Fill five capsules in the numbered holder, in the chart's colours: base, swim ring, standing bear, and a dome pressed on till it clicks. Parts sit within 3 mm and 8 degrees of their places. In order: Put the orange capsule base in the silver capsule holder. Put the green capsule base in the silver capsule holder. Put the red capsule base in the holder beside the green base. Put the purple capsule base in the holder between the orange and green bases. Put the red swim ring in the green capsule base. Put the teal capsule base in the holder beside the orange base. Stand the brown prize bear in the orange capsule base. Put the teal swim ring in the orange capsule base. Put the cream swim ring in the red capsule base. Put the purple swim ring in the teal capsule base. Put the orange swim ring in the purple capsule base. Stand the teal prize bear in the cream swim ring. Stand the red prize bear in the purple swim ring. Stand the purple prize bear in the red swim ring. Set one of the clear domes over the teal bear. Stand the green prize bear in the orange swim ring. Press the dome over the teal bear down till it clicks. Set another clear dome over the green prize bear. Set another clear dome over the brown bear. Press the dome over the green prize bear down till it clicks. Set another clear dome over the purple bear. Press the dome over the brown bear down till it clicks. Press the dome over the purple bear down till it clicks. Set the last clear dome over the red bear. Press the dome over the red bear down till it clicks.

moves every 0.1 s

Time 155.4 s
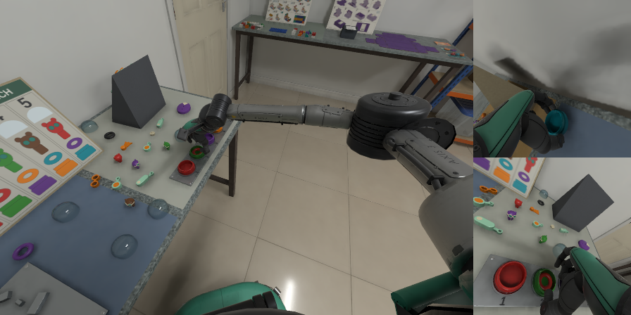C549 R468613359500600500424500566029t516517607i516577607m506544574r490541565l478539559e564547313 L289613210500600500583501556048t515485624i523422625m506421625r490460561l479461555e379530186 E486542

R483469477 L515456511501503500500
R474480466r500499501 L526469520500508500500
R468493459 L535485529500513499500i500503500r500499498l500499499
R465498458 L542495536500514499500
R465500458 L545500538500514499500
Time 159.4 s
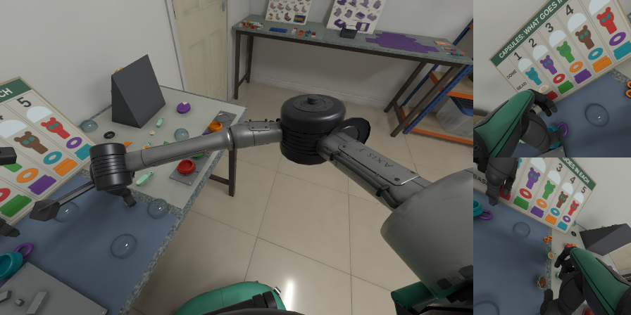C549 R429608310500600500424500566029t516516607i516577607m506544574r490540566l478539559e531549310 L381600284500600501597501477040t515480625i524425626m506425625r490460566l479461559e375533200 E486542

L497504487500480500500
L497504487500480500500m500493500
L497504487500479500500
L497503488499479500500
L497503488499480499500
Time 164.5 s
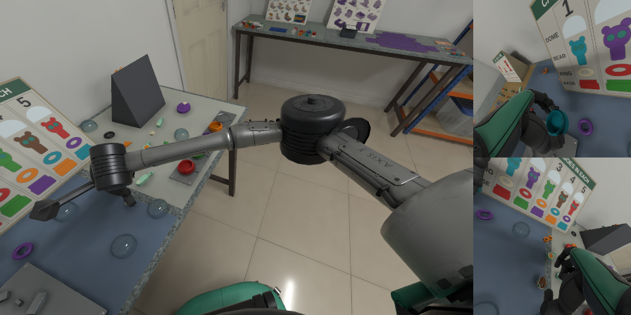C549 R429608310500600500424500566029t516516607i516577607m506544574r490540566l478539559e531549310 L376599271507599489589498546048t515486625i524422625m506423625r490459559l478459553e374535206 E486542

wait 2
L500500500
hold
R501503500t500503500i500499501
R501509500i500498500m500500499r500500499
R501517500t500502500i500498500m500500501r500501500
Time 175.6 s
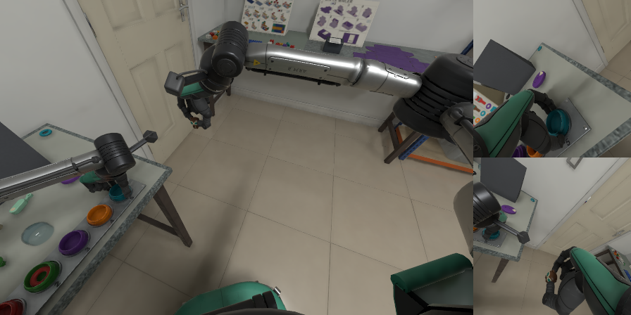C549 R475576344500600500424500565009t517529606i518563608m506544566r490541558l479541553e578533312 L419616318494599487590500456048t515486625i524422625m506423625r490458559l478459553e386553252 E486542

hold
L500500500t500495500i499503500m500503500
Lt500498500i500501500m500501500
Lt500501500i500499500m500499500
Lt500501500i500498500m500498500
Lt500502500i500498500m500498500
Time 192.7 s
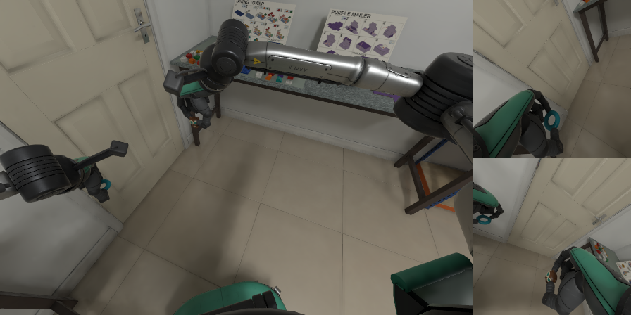C549 R475575344500600500424500565009t517529606i518563608m506544566r490541558l479541553e578533312 L422603312500600500558500419020t517478606i517429607m506455566r490459559l478459553e375545228 E486542

L554500521500518500500e513510540
L552500521500518500500e515509538
L546500518500516500500
L535500514500512499500
L521500509501507499500
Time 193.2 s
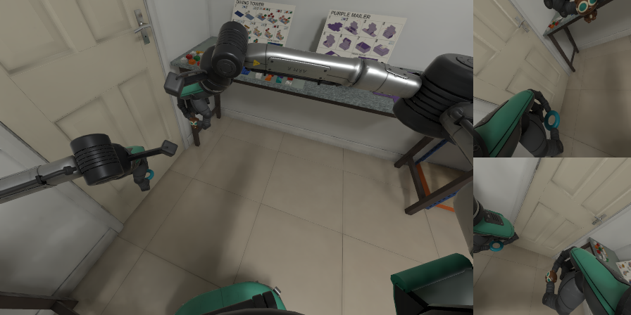C549 R475576344500600500424500565009t517529606i518563608m506544566r490541558l479541553e577533312 L444604321500600499534499406020t517478606i517429607m506455566r490459559l478459553e382550246 E486542

L509500504
hold
L500499499500500500500t501497499m500500499r500499499
hold
hold
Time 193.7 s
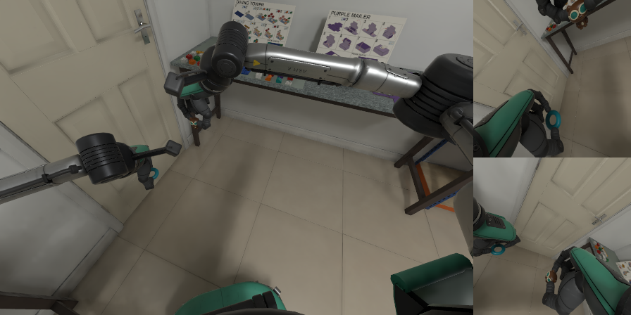C549 R475576344500600500424500565009t517529606i518563608m506544566r490541558l479541553e578533312 L445604322500600500533500406020t518477606i517430607m506455565r490458558l478459553e383551248 E486542

L500500500 B498501501
B491506506
B482512512
B472518518
B463522523
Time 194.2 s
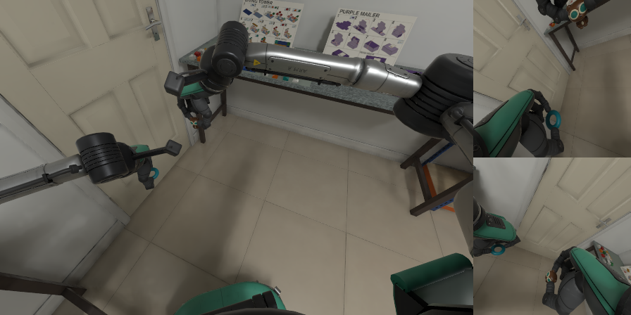C549 R475576344500600500424500565009t517529606i518563608m506544566r490541558l479541553e579533312 L445604322500600500533500406020t518477606i517430607m506455565r490458558l478459553e384551250 E486542

B456527527
B452529530
B450530532
B450530532
B452529531
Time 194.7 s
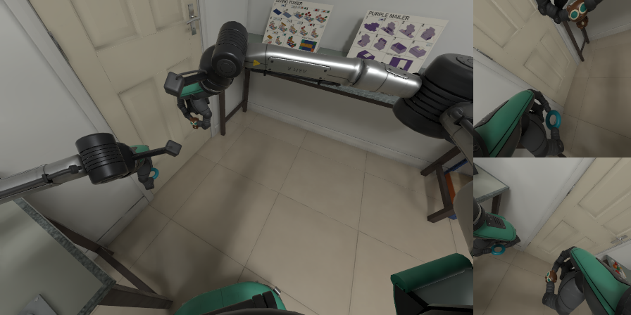C549 R475576344500600500424500565009t517529606i518563608m506544566r490541558l479541553e578533312 L445604322500600500533500406020t518477606i517430607m506455565r490458558l478459553e383551248 E486542

B457527528
B463523524
B471518518
B480512512
B491506506
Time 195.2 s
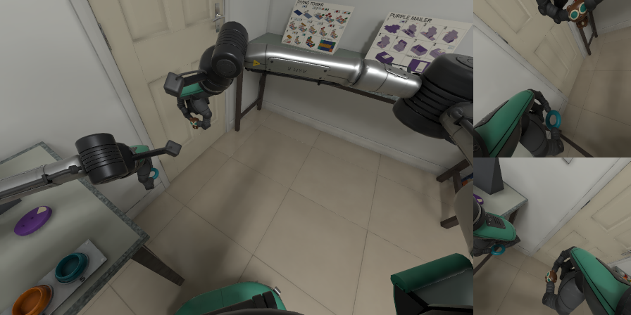C549 R475575344500600501424500565009t517529606i518563608m506544566r490541558l479541553e578533313 L445604322500600500533500406020t518477606i517430607m506455565r490458558l478459553e384551250 E486542

B495504504
B493507506
B485515511
B478523517
B470529522
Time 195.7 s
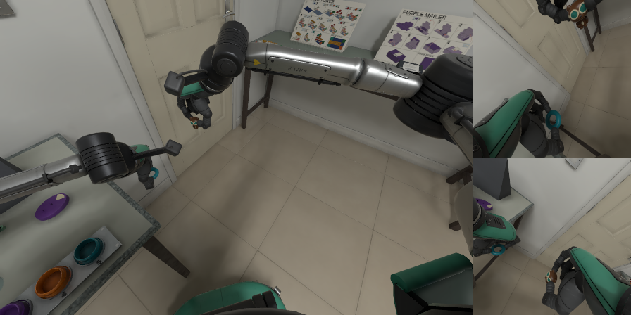C549 R475576344500600500424500565009t517529606i518563608m506544566r490541558l479541553e577533310 L445604322499600499533500406020t518477606i517430607m506455565r490458558l478459553e382551247 E486542

B466533525
B463535527
B461537528
B460537529
B462537528
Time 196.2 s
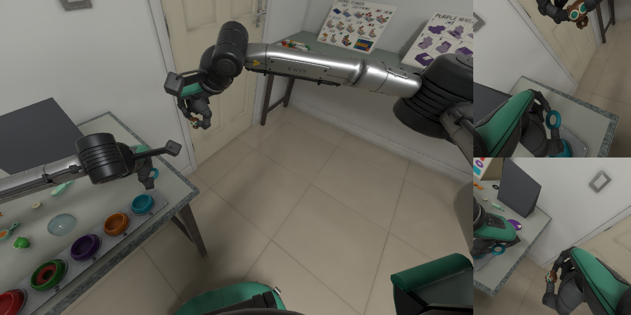C549 R475576344500600500424500565009t517529606i518563608m506544566r490541558l479541553e580533313 L445604322500600500533500406020t518477606i517430607m506455565r490458558l478459553e385551251 E486542

B464535527
B468531524
B473526520
B479520516
B486514511
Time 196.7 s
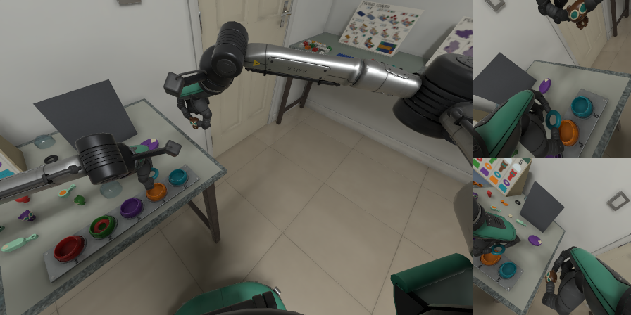C549 R475575344500600500424500565009t517529606i518563608m506544566r490541558l479541553e579533313 L445604322500600500533500406020t518477606i517430607m506455565r490458558l478459553e384551250 E486542

B493507505
hold
hold
hold
hold
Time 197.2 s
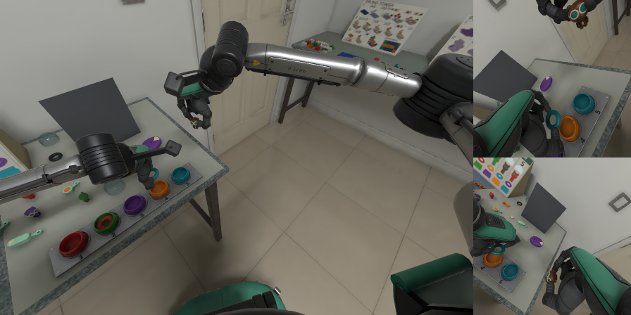C549 R475576344500600500424500565009t517529606i518563608m506544566r490541558l479541553e577533311 L445604322500600500533500406020t518477606i517430607m506455565r490458558l478459553e383551247 E486542

hold
hold
hold
hold
L501506500
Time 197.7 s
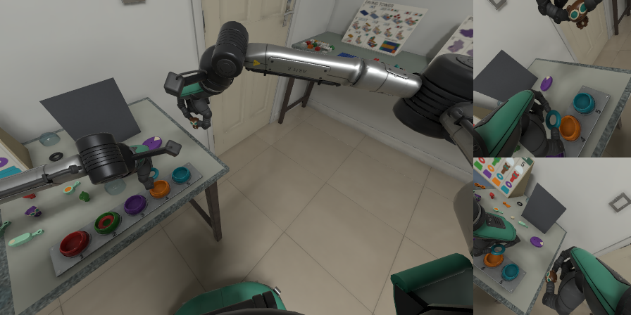C549 R475576344500600500424500565009t517529606i518563608m506544566r490541558l479541553e578533312 L445604322500600500533500406020t518477606i517430607m506455565r490458558l478459553e383551248 E486542

L501513499
L502521498
L503525498
L503522498
L501515499
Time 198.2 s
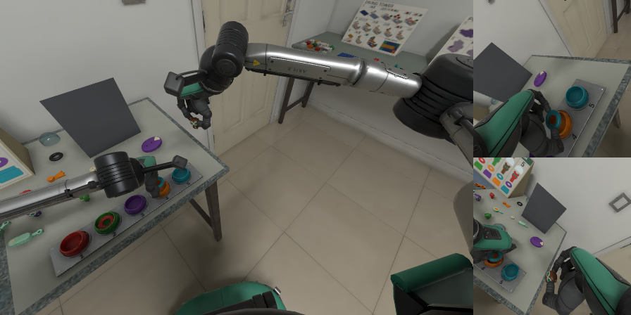C549 R475576344500600500424500565009t517529606i518563608m506544566r490541558l479541553e578533312 L446614321500600500533500406020t518477606i517430607m506455565r490458558l478459553e384555248 E486542

L500510500
L500509499
hold
hold
hold
L500500500t499498499i500503500
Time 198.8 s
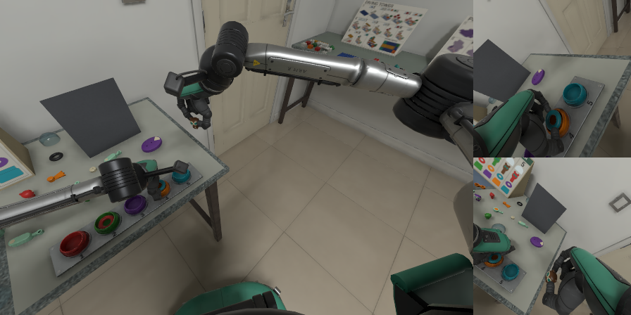C549 R475576344500600500424500565009t517529606i518563608m506544566r490541558l479541553e578533312 L446617321500600500533500406020t518477606i517430607m506455565r490458558l478459553e385557247 E486542

Lt500499500i500501500
Lt500501500i500499500
Lt500502500
Lt500503500i500498500
Lt500503500i500497500
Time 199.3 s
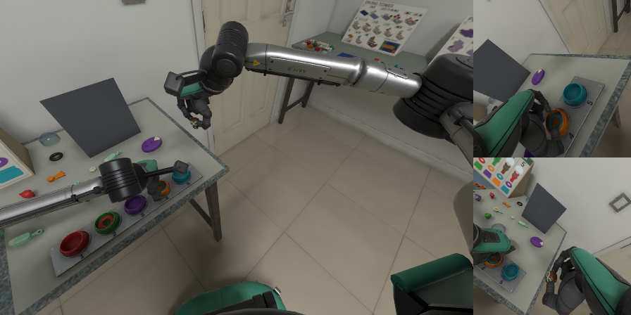C549 R475576344500600500424500565009t517529606i518563608m506544566r490541558l479541553e578533312 L446617321500600500533500406023t517479607i517428607m506455565r490458558l478459553e385557247 E486542

Lt499505500i499494500m500501504r500501503l500501502
Lm500500506r500503503l500501504
Lm500501507r500503504l500501503
Lt499501500m500500505r500502503
L500498500r500500502l500500502
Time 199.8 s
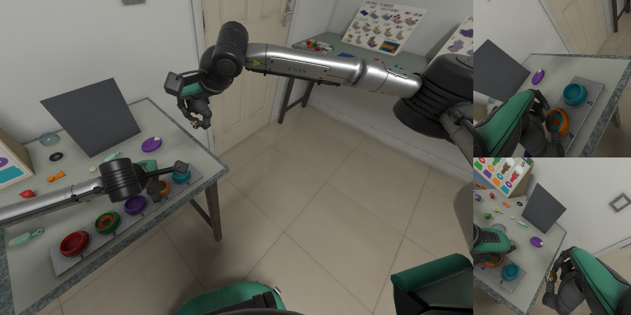C549 R475576344500600500424500565009t517529606i518563608m506544566r490541558l479541553e578533312 L446617321500600500533500406029t516483607i516423607m506456573r490461563l478461556e385557247 E486542

L500490500m500500502r500500502
R499500499 L499480499
R495504496 L493470492r500500502l501500502e491484492
R490510492 L485466484500501500500e485479481
R481518486 L479475477500508500500r500499501
